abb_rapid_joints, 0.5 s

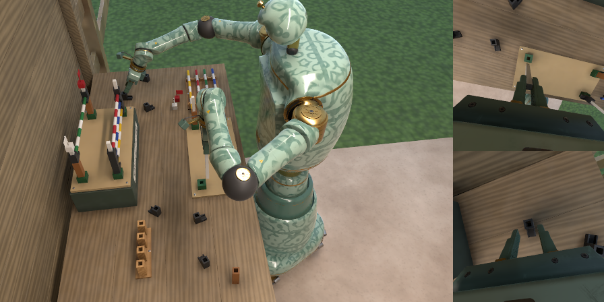R joints 84 45 -91 61 -122 58 13, 674 -405 69, 49 -5 -87, -11 -99 -1, 38. L joints 98 45 -79 131 133 -121 -53, 367 158 216, 11 0 -99, -1 -100 0, 11. Torso joints 350. Base. Camera 422 1055 1188, -9 -67 -74, -99 14 0
T_ROB_R: MoveAbsJ [84.0,45.3,-91.3,60.7,-122.0,58.4,13.0], vmax, fine, tool0;
T_ROB_R: g_MoveTo 37.5;
T_ROB_L: MoveAbsJ [97.5,44.8,-79.5,131.4,133.3,-120.6,-52.7], vmax, fine, tool0;
T_ROB_L: g_MoveTo 11.3;
Set_torso [349.5];
Set_base [0.0,0.0,0.0];

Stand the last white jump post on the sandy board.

T_ROB_R: MoveAbsJ [83.8,44.9,-91.4,60.2,-122.6,57.9,13.4], vmax, fine, tool0;
T_ROB_L: MoveAbsJ [97.4,44.8,-79.4,131.2,133.2,-120.6,-52.8], vmax, fine, tool0;
T_ROB_L: g_MoveTo 6.3;
Set_base [0.2,-0.2,0.0];
